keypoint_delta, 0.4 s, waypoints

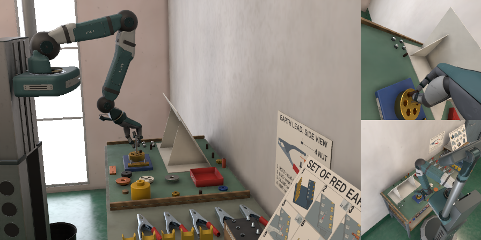R -208 596 1862, 16 98 -12, 81 -6 59, 1, tips 15 36 124, 16 59 125, 7 45 63. Base. Camera 685, 0 25 97, 100 1 0

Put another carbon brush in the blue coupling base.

R500511500504500504497500498t501507498i501493498m500500500
